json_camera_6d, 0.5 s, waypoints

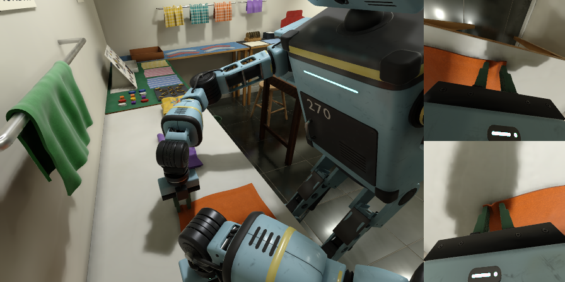R -90 206 688, 6 83 56, 94 -24 26, 23. L 0 333 494, 6 82 57, -94 24 -25, 25. Base. Camera 1349, -5 -82 -56
{"right": {"position": [-0.090, 0.206, 0.688], "rotation": [-0.346, -0.509, 0.788, 0.937, -0.236, 0.258], "gripper": 0.023}, "left": {"position": [0.000, 0.333, 0.494], "rotation": [0.347, 0.519, -0.781, -0.936, 0.243, -0.254], "gripper": 0.025}, "base": [0.000, 0.000, 0.000]}

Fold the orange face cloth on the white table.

{"right": {"position": [-0.085, 0.208, 0.692], "rotation": [-0.346, -0.513, 0.785, 0.937, -0.234, 0.260], "gripper": 0.016}, "left": {"position": [0.006, 0.335, 0.496], "rotation": [0.347, 0.515, -0.784, -0.936, 0.246, -0.252], "gripper": 0.016}, "base": [0.000, 0.000, 0.000]}
